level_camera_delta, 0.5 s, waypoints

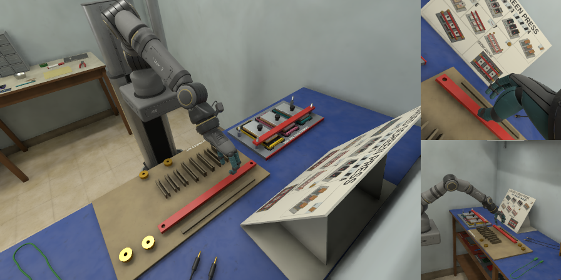R 13 423 385, 3 100 -3, 60 -5 -79, 31, tips 13 18 105, 20 62 105, 5 61 105. Base. Camera 1288, -6 64 76, 100 9 0

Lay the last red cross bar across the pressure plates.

R452524453499500500501t500500500i500499500m500500500 B500500500
